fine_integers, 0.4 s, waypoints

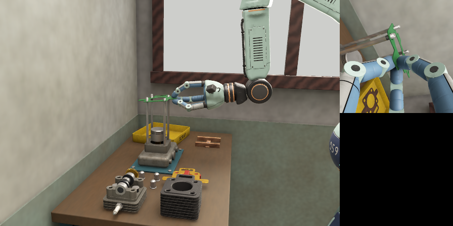R 524 -167 215, 98 -12 -14, 0 -79 61, 2, tips 0 -9 146, 7 5 146, -8 5 146. Base. Camera 520 792 411, 2 -97 -25, -100 -3 1
52412,-16679,21507,19803,5614,16442,240,0,-904,14559,739,460,14635,-844,510,14601,0,0,0

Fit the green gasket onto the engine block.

52419,-16686,20746,19810,5616,16438,0,100,-778,14491,-26,214,14238,-352,410,14482,5,-1,0
